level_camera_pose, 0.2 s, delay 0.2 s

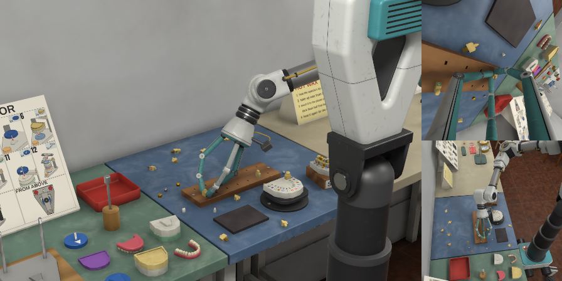R -14 841 1521, -47 81 -36, -64 -59 -49, 6, tips 0 -3 198, 11 5 199, -12 6 199. Base. Camera 869, 0 42 91, 100 1 0
R496710630453581464436441451006t500500500i500500500m500500500 B500500500

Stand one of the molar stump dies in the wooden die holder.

R496710630453581464436441451009t500499500i501501500m498501500
